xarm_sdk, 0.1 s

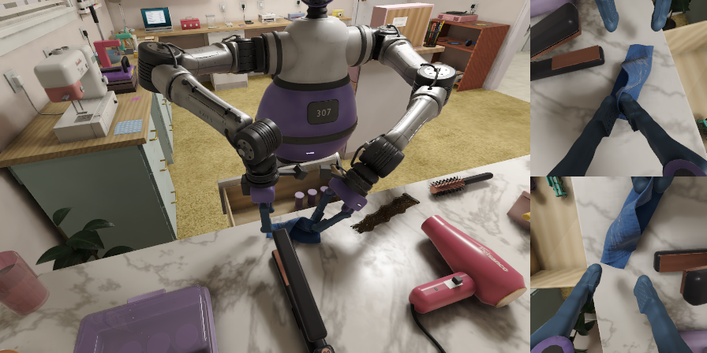R 545 -294 236, -1 6 -100, 96 -26 -3, 45. L 577 -181 215, 8 -66 -74, -99 -11 -1, 1. Camera 971 -383 694, -78 16 -61, 23 97 -3
right.set_servo_cartesian([544.6, -293.9, 236.3, -178.5, -3.1, 74.8])
right.set_gripper_position(379)
left.set_servo_cartesian([577.1, -180.8, 215.1, -179.6, -42.0, -83.8])
left.set_gripper_position(12)

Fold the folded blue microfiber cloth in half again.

right.set_servo_cartesian([540.6, -290.8, 250.3, -179.1, -4.5, 74.8])
right.set_gripper_position(421)
left.set_servo_cartesian([577.2, -181.0, 215.1, -179.5, -42.1, -83.8])
left.set_gripper_position(22)
